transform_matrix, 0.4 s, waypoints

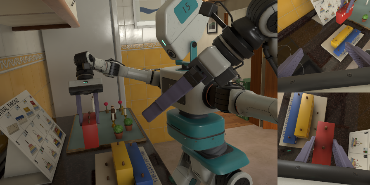R 527 36 168, 9 48 -87, 99 -17 1, 50. L 411 437 310, 50 -58 -64, -76 -65 0, 128. Base. Camera 626 870 450, -34 -92 -22, -93 36 -8
right matrix: 0.145 0.985 0.088 0.527 0.862 -0.170 0.477 0.036 0.485 0.006 -0.874 0.168; gripper: 0.050
left matrix: 0.413 -0.764 0.496 0.411 -0.491 -0.645 -0.585 0.437 0.767 -0.002 -0.642 0.310; gripper: 0.128
base: 0.000 0.000 0.000

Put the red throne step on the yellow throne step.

right matrix: 0.144 0.985 0.091 0.516 0.859 -0.170 0.483 0.136 0.491 0.009 -0.871 0.148; gripper: 0.039
left matrix: 0.412 -0.764 0.496 0.411 -0.491 -0.645 -0.586 0.437 0.768 -0.002 -0.641 0.310
